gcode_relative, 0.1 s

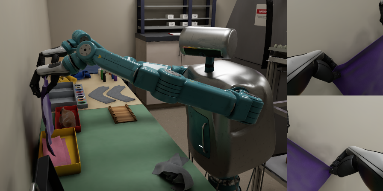R 777 -196 314, 36 21 -91, 93 0 37, 0, tips 14 39 125, 21 48 125, 4 49 127. L 779 32 300, 36 -18 -92, -93 1 -37, 0, tips 16 -41 124, 21 -55 125, 4 -52 124. Base. Camera 701 1020 589, -27 -91 -31, -96 28 0

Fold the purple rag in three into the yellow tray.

T1 G91 G1 X4.6 Y-0.2 Z-2.6 A0.0 B0.0 C0.0 S0.1
T2 G91 G1 X4.7 Y0.0 Z-2.8 A0.0 B0.0 C0.0 S0.3
